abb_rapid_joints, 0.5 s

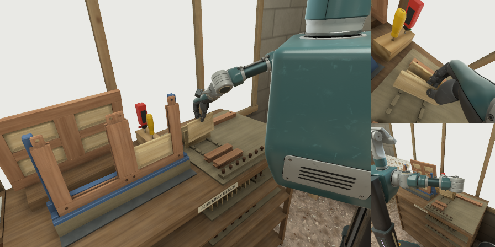R joints 82 89 -103 116 38 -51 74, 478 -415 159, 8 -2 -100, 91 -40 8, 3, tips 14 36 124, 24 53 126, 6 55 125, -10 42 57, -22 41 51. Torso joints 761. Base. Camera 69 388 567, 47 -77 -43, -87 -49 -8
MoveAbsJ [81.5,88.8,-102.6,115.9,37.6,-51.1,74.4], vmax, fine, tool0;
g_MoveTo 2.6;
Set_thumb [14.2,36.5,124.5];
Set_index [23.6,53.4,126.1];
Set_middle [5.6,54.8,125.0];
Set_ring [-10.2,41.6,56.7];
Set_little [-21.8,41.4,51.4];
Set_torso [760.6];
Set_base [0.0,0.0,0.0];

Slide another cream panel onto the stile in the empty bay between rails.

MoveAbsJ [89.3,76.9,-92.4,115.7,49.3,-70.0,72.2], vmax, fine, tool0;
g_MoveTo 0.0;
Set_thumb [17.1,56.9,116.6];
Set_index [20.9,42.3,121.1];
Set_middle [6.0,45.9,121.0];
Set_ring [-10.4,41.6,56.8];
Set_little [-21.6,42.1,50.7];
